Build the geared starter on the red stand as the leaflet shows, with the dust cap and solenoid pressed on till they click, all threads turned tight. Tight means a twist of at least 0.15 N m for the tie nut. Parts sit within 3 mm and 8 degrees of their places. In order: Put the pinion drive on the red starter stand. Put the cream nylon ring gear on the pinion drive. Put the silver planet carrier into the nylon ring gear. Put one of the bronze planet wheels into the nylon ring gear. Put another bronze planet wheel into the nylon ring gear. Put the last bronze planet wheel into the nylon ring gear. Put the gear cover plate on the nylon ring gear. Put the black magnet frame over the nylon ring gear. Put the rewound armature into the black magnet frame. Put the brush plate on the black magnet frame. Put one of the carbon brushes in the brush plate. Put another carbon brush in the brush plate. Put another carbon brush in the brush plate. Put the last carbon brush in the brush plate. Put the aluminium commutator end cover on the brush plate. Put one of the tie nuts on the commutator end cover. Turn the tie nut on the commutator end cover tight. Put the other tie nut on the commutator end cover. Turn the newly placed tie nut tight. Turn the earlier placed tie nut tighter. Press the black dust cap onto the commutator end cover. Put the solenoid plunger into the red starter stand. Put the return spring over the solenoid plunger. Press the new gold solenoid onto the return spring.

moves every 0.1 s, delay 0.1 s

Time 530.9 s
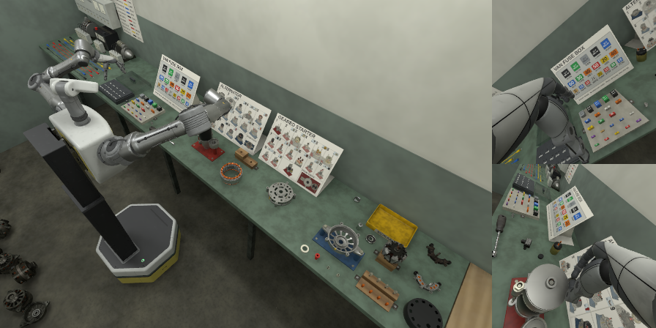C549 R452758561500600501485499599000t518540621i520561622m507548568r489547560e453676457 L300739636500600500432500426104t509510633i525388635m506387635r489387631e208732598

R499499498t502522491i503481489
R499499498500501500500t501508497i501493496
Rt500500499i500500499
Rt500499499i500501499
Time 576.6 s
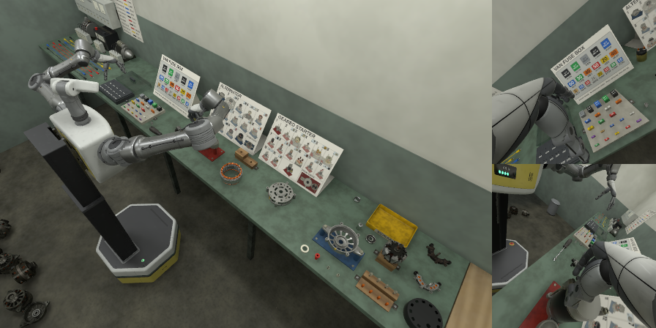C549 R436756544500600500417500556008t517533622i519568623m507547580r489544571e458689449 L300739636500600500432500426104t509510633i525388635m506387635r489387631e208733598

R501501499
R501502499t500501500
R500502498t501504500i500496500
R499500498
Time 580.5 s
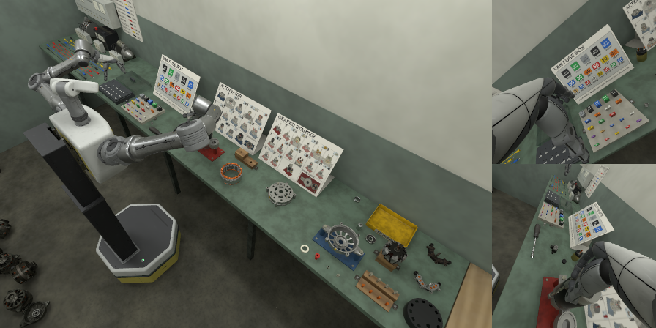C549 R436757543500600500463500593000t518540622i520561623m507549568r489547560e453681439 L300739636500600500432500426104t509510633i525388635m506387635r489387631e208732598

Rt500498500
Rt500498500i500501500
Rt500496500i500503500
Ri500503500
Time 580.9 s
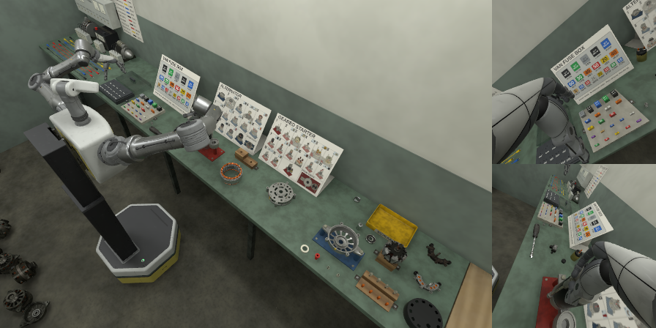C549 R436757544500600500464500593002t518538622i520563622m507549568r489547560e453681439 L300739636500600500432500426104t509510633i525388635m506387635r489387631e208732598

Rt500498500i500503500
Rt500499500i499502500m500499504r500498503
Ri499502501m500499506r500499505
Rt500499500i499502501m500500506r500499506
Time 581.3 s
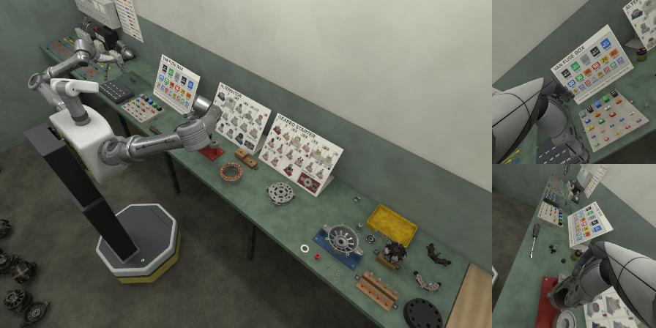C549 R436757543500600500464500593007t517535622i520566622m507548568r489546561e453681439 L300739636500600500432500426104t509510633i525388635m506387635r489387631e208733598

Rt500499501i499501501m500500507r500499506
Rm500500506r500499505
Ri499501500m500499505r500498504
R500498498m500500502
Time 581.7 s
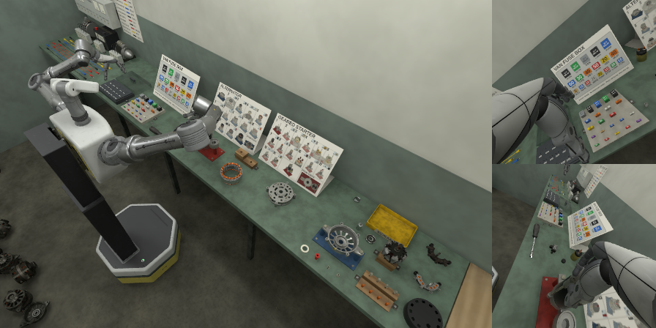C549 R436757543500600500464500593008t517534622i518568624m507548578r489545569e453681439 L300739636500600500432500426104t509510633i525388635m506387635r489387631e208733598

R500490499m500500501
R499482499
R499480498
R500482498
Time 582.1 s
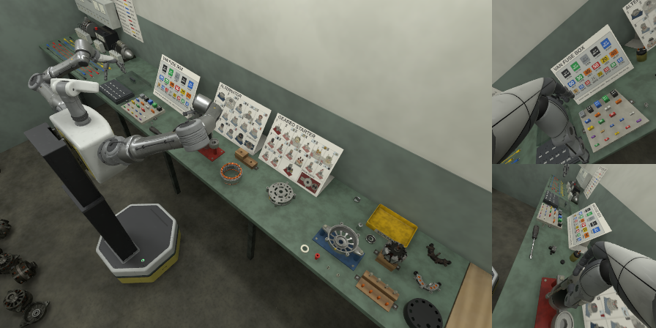C549 R436753543500600500464499593009t517533623i518569623m507547580r489543571e452680438 L300739636500600500432500426104t509510633i525388635m506387635r489387631e208733598

R500490499
hold
R500499499
hold
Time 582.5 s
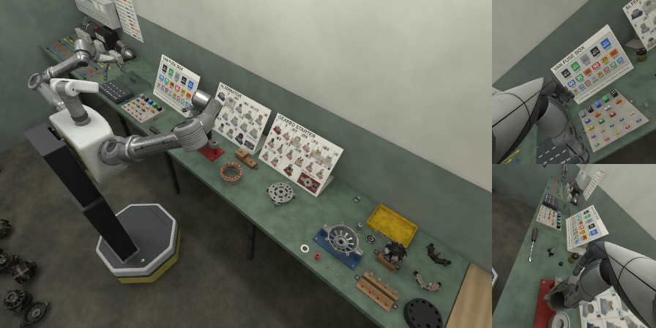C549 R436749543500600500464500593009t517533623i518569623m507547580r489543571e451679437 L300739636500600500432500426104t509510633i525388635m506387635r489387631e208733598

hold
Rt499496503i499505505
Rt497485510i498518512
Rt494469512i498533511
Rt494465507i500535504
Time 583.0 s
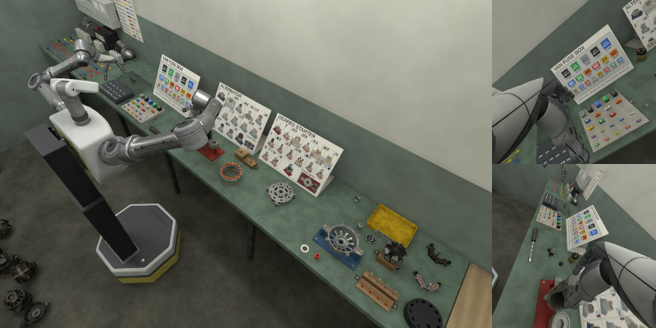C549 R436748543500600500464500593018t516528627i517577631m507547580r489543571e451679437 L300739636500600500432500426104t509510633i525388635m506387635r489387631e208733598

Rt496473500
hold
Rt499494498
hold
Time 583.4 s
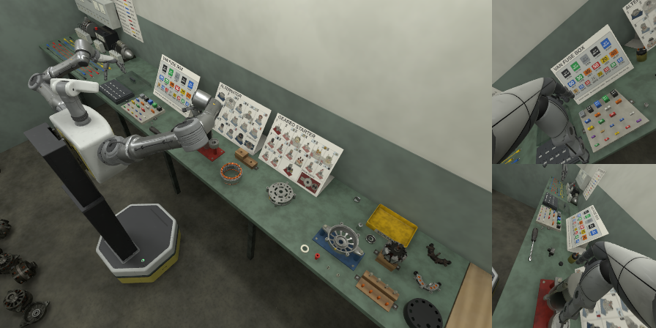C549 R436748543500600500464500593071t509493634i517612634m507547580r489543571e451679437 L300739636500600500432500426104t509510633i525388635m506387635r489387631e208733598

R500498499
R500490500500496500500
R500482500500492500500
R501483501500487500500
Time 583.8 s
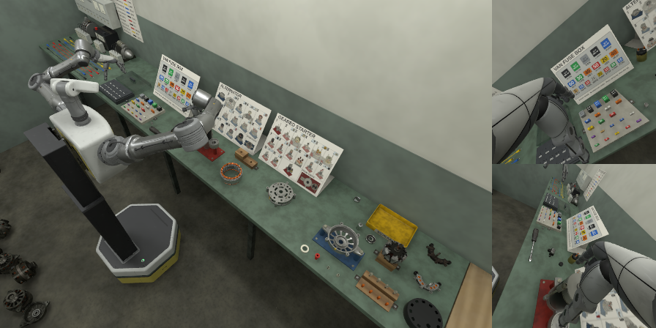C549 R436747544500600500462500592074t509490633i517612634m507547580r489543571e451678438 L300739636500600500432500426104t509510633i525388635m506387635r489387631e208733598

R501489502500483500500
R502493503500481500500
R502495503500481500500t501505501i500498500
R502496503499481500500t501508501i499495501
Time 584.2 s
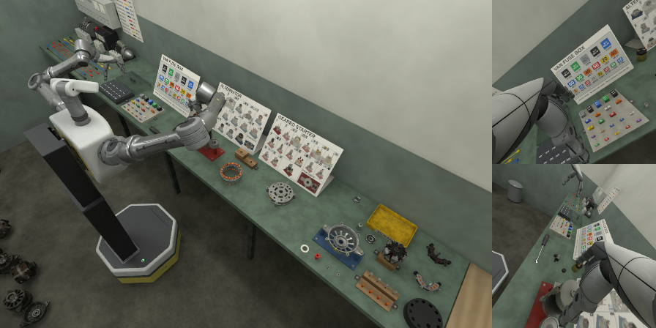C549 R437741545500600500441500581074t509490633i517612634m507547580r489543571e453680442 L300739636500600500432500426104t509510633i525388635m506387635r489387631e208733598

R501497503499481500500t502511501i500493501e504502521
R501498503500481500500t502511500i500491500
R501498502500481500500t502510500i500490500
R502499502500482500500t502510500i500490500
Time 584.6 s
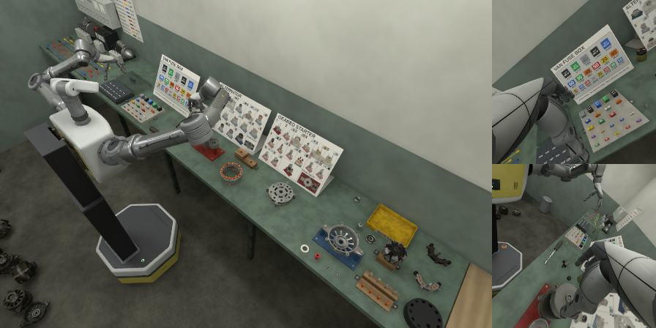C549 R438740547500600500420500560057t511502634i516603636m507547580r489543571e455682450 L300739636500600500432500426104t509510633i525388635m506387635r489387631e208733598

R502499502500482500500t502510500i500490500
R501499503499481500500t502511500i500489500
R501500503499481500500t502510500i500489500
R502500503500481500500t501508500i500490500
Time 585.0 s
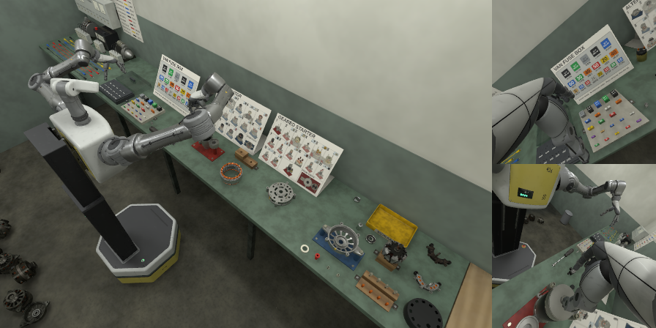C549 R439740548500600500406500534037t513515634i516589635m507547580r489543571e456684459 L300739636500600500432500426104t509510633i525388635m506387635r489387631e208733598

R502500502500481500500t499502500i500496500
R501500502499481500500t501515497i502483497m500500498r500501498e497501525
R501500502499481499500t500497500i500498500m500500501r500500501
R501500503500482499500t499498501i499501501r500500501
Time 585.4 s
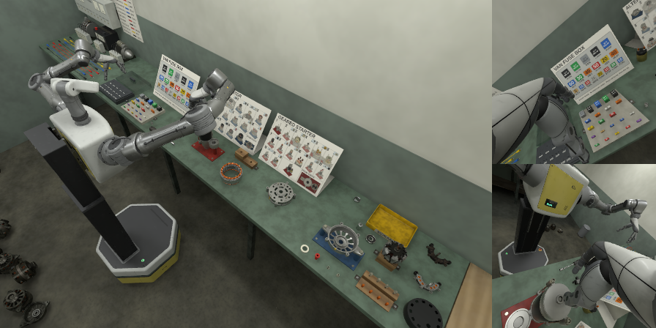C549 R440740550499600500400499505022t514524634i517577635m507547579r489543571e456685469 L300739636500600500432500426104t509510633i525388635m506387635r489387631e208733598

R502501502500482500500t499495501i499506501
R502501502500481500500
R502501502500481499500t500501500
R501501503499481499500
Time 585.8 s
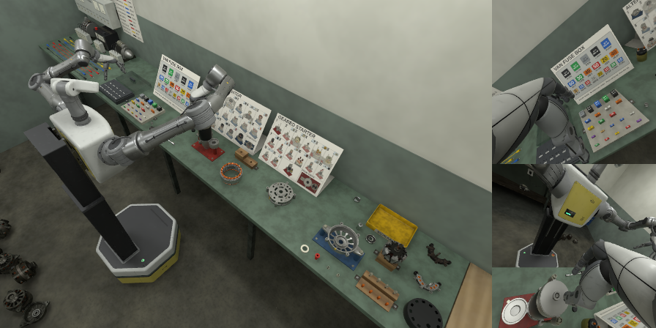C549 R440741552500600500404500473024t514523634i517578635m507547581r489543571e455687480 L300739636500600500432500426104t509510633i525388635m506387635r489387631e208733598

R501501502499481500500
R502501502500481500500
R502501502500481499500
R501501502500481499500
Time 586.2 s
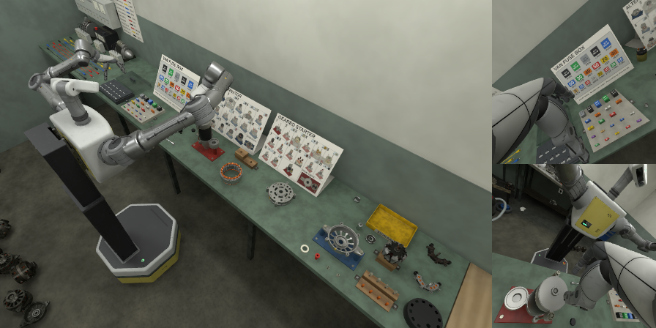C549 R441741554500600500416500446024t514523634i517578635m507547581r489543571e452688488 L300739636500600500432500426104t509510633i525388635m506387635r489387631e208733598

R502500502500481499500e492499519
R502501502500481500500e490495519
R501501502500482500500e487489518
R501500502500482499500e484484517
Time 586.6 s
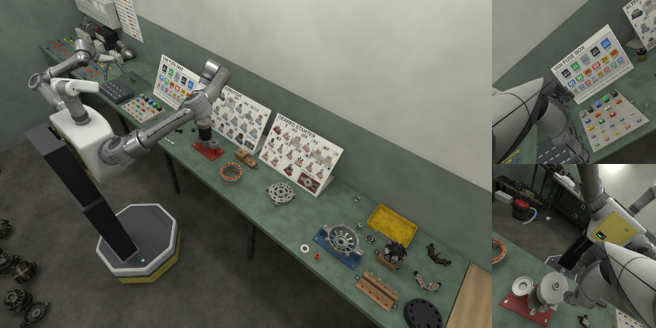C549 R442742555499600500432499427024t514523634i517578635m507547581r489543571e450687494 L300739636500600500432500426104t509510633i525388635m506387635r489387631e208733598

R501500502500481499500
R502500502500481499500e486489515
R503501502500481499500e486489514
R502500502500481500500
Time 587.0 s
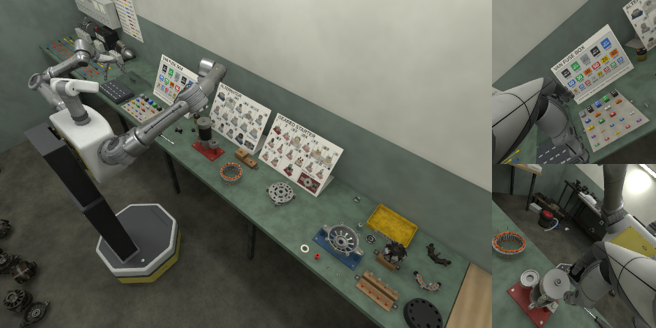C549 R443742557500600499456500410024t514523634i517578635m507547581r489543571e444681499 L299739636500600500432500426104t509510633i525388635m506387635r489387631e208733598

R501501502500481500500e489493511
R501501502500481499500e486488510
R501500502500481499500
R502500502500481500500
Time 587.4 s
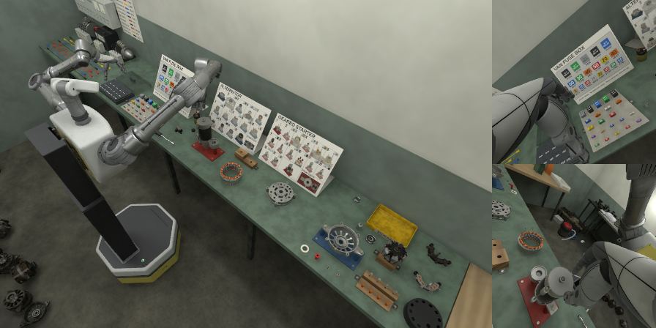C549 R444743559500600499487499401024t514523634i517578635m507547581r489543571e438676504 L300739636500600500432500426104t509510633i525388635m506387635r489387631e208733598

R502501502500481500500
R502501502501481500500
R502500502501482500500
R501500502500482499500e494494503
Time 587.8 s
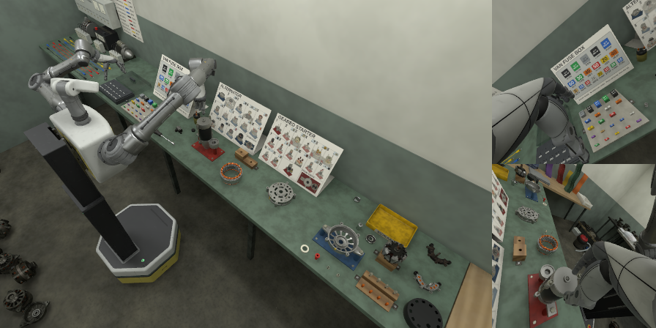C549 R445744560500600500513500401024t514523634i517578635m507547581r489543571e437675504 L300739636500600500432500426104t509510633i525388635m506387635r489387631e208732598

R501500502500481499500
R501501502500481500500
R502500502500482500500
R502500501501485500500
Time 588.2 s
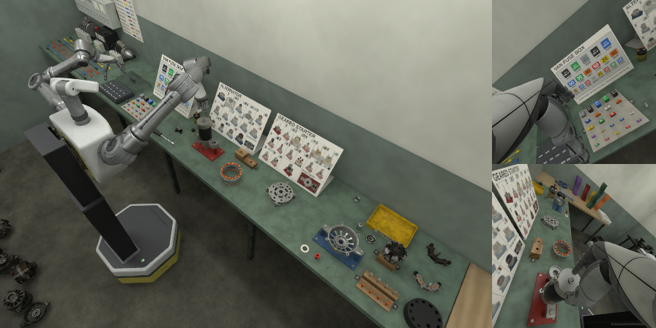C549 R445744562500600499541499409024t514523634i517578635m507547581r489543571e436672504 L299739636500600500432500426104t509510633i525388635m506387635r489387631e208732598

R501500500501488500500
R501500500500490500500
R501500500500493500500
hold
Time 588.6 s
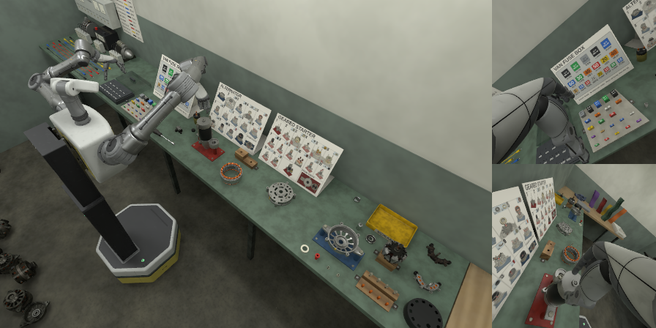C549 R446744563500600499558500419024t514523634i517578635m507547581r489543571e436671502 L300739636500600500432500426104t509510633i525388635m506387635r489387631e208732598

hold
hold
B500503500
B500513500
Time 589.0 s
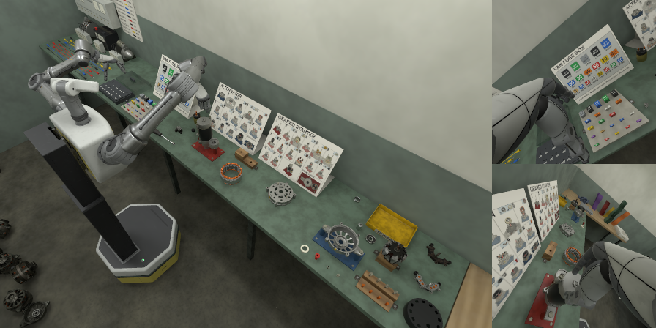C549 R446745563500600500560500420024t514523634i517578635m507547581r489543571e436670502 L300739636500600500432500426104t509510633i525388635m506387635r489387631e208732598

B500526500
B501538500
B501547501
B500552501
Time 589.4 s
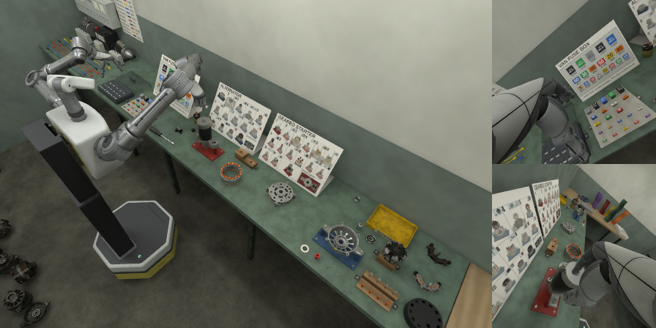C549 R435745574500600500560500420024t514523634i517578635m507547581r489543572e424670513 L288738647500600500432500426104t509510633i525388635m506387635r489387631e196733608

B500552501
B501548500
B501541500
B500530500
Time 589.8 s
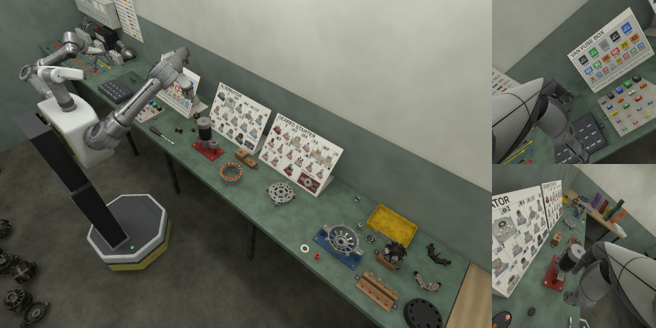C549 R420744588501600500560499420024t514523634i517578635m507547581r489543572e412670525 L273739661500600500432500426104t509510633i525388635m506387635r489387631e184733620

B500517501
hold
hold
hold
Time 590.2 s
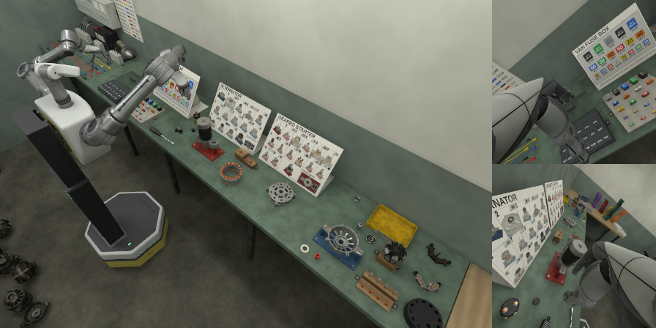C549 R416745592500600500561500420024t514523634i517578635m507547581r489543572e406670530 L269739664500600500433500426104t509510633i525388635m506387635r489387631e177732626

hold
hold
hold
hold
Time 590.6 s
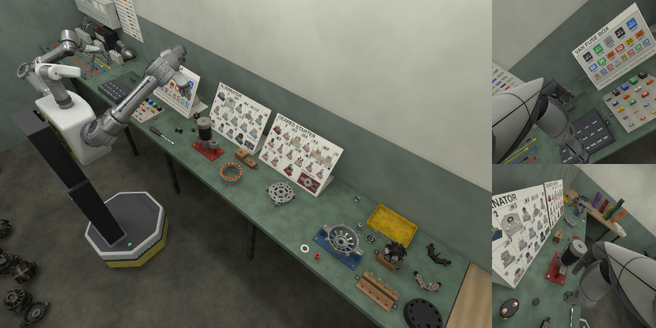C549 R415745592500600500561499420024t514523634i517578635m507547581r489543572e405670531 L269739665500600500433500426104t509510633i525388635m506387635r489387631e177733625

hold
hold
hold
R499513499
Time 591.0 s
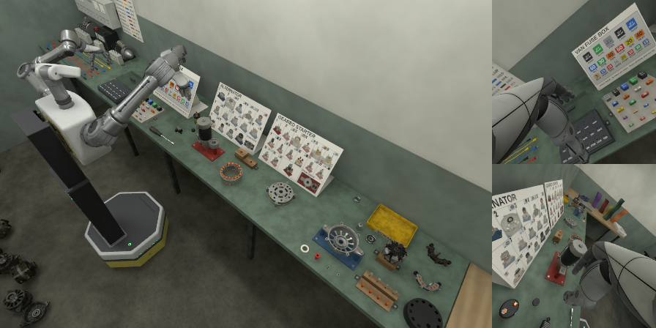C549 R416745592500600500561500420024t514523634i517578635m507547581r489543572e406670531 L269739664500600500433500426104t509510633i525388635m506387635r489387631e177732625

R500528499
R501541499
R501548498
R500552498
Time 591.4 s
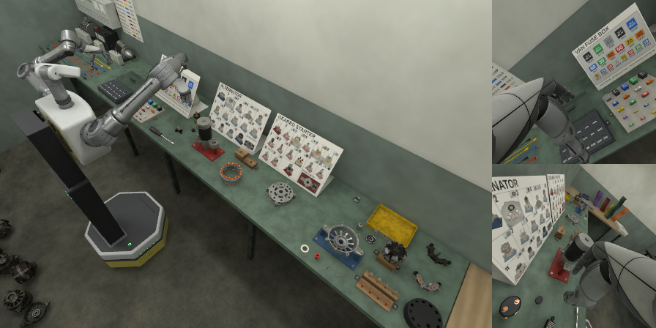C549 R416759592500600499561499420024t514523634i517578635m507547581r489543572e408676533 L269739664500600500433500426104t509510633i525388635m506387635r489387631e177732625

R500553498e505528515
R500553498501499500500e504529515
R499552499e504531514
R499551498e503532514
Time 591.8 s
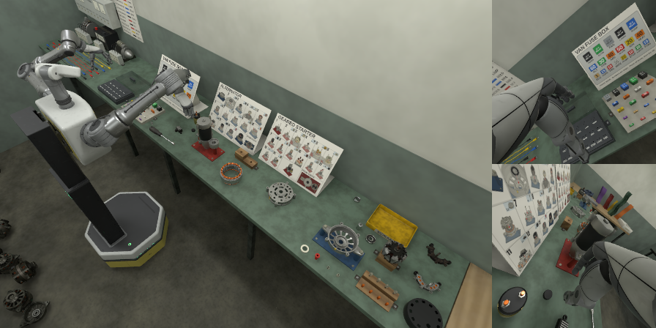C549 R416783592500600500561500421024t514523634i517578635m507547581r489543572e411688539 L269739664500600500433500426104t509510633i525388635m506387635r489387631e177733625

R500546498e502530512
R500536499e500525511
R500526499
R500513498
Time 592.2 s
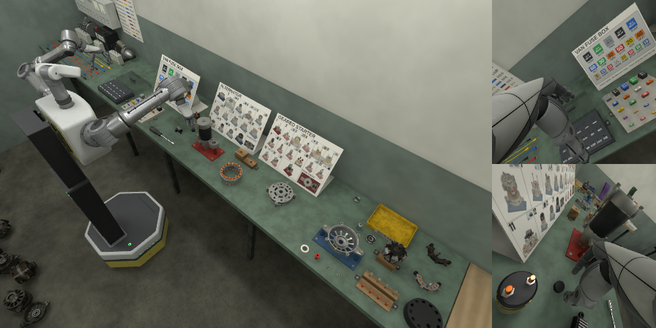C549 R416803592500600500561500421024t514523634i517578635m507547581r489543572e411702545 L269739664500600500433500426104t509510633i525388635m506387635r489387631e177732625

R500503498
hold
hold
hold
hold
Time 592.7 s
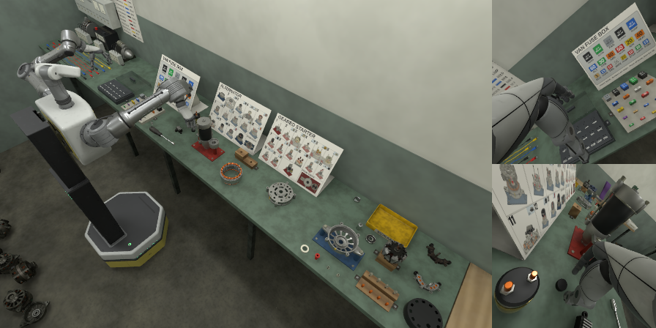C549 R416804592500600500561500421024t514523634i517578635m507547581r489543572e412703545 L269739664500600500433500426104t509510633i525388635m506387635r489387631e177732625

R503506501
R506513503
R505516502
R502513500
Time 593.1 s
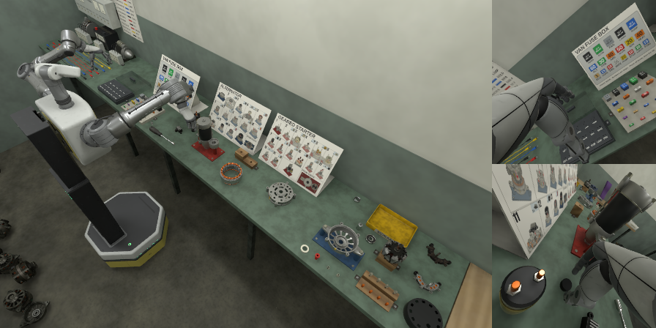C549 R417807593500600500561500421024t514523634i517578635m507547581r489543572e411705546 L269739664500600500433500426104t509510633i525388635m506387635r489387631e177732625

R500507499
hold
hold
Rt500502500i499499500
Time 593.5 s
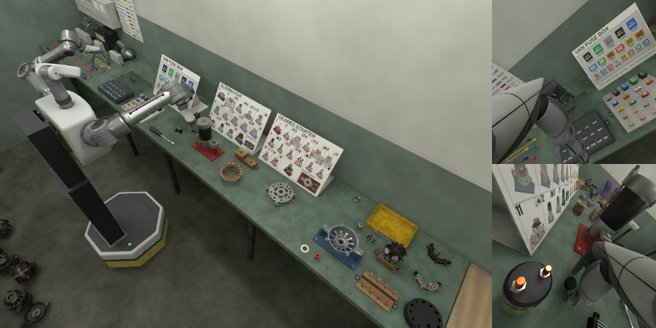C549 R418810593500600500561500421024t514523634i517578635m507547581r489543572e411708547 L269739664500600500433500426104t509510633i525388635m506387635r489387631e177732625

Rt501505500i500496500
hold
Rt501504500i500495500
Rt501504500i500496500
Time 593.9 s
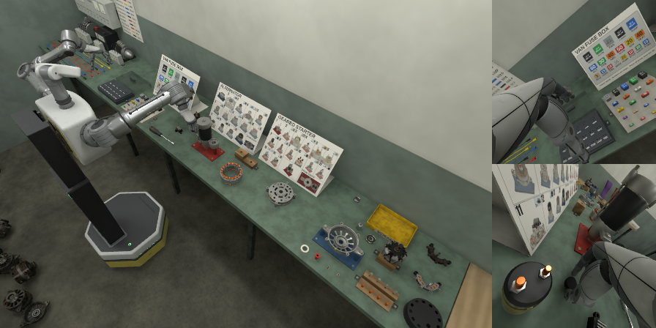C549 R418810593500600500561500421018t515527634i516575635m507547581r489543572e411708547 L269739664500600500433500426104t509510633i525388635m506387635r489387631e177732625

Rt501504500i500496500
Rt501504500i500495500
Rt501504500i500495500
Rt500502499i500497499m500500499
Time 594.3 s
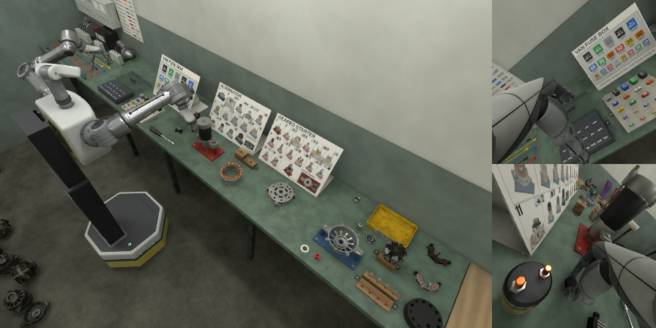C549 R418810593500600500561500421012t515531634i516571636m507547581r489543572e411708547 L269739664500600500433500426104t509510633i525388635m506387635r489387631e177732625

Rt500508498i501492498m500500497r500500498
Rt501513496i502487496m500500496r500500497
Rt501514496r500500497
Rt501515496i502487496m500500497r500500497
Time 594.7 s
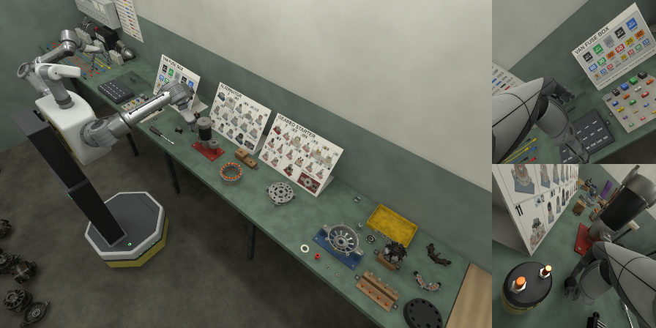C549 R418810593500600500561500421011t515532634i517569635m507547577r489543569e411708547 L269739664500600500433500426104t509510633i525388635m506387635r489387631e177732625

Rt501514496m500500497r500500497
Rt501514496m500500497r500500497
Rt501514496i502487496m500500497r500500497
Rt501514496m500500497r500501497
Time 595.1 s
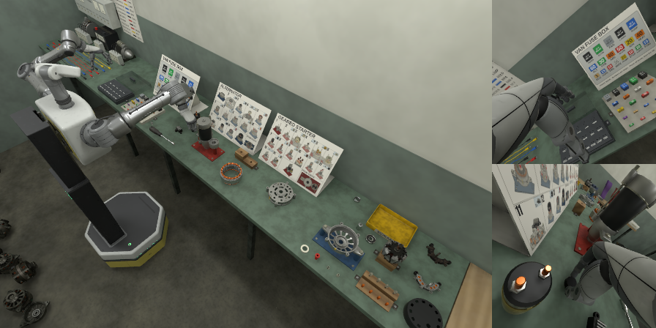C549 R418810593500600500561500421010t516532634i517569635m507548574r489544565e411708547 L269739664500600500433500426104t509510633i525388635m506387635r489387631e177732625

Rt501514496m500500497r500501497
Rt501514496m500500497r500501497
R500497498t501514496m500500497r500501498
R500487498t501514496m500501497
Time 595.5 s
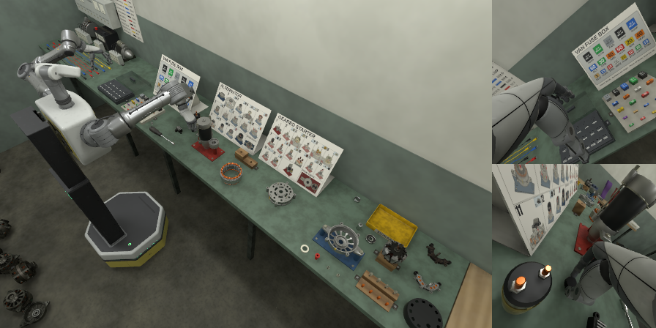C549 R418810593500600500561500421010t516532634i517569635m507548570r489545561e411708547 L269739664500600500433500426104t509510633i525388635m506387635r489387631e177732625

R500474499t501514496r500502499
R500461499t501514496
R500453499t501514496
R501449498t501514496
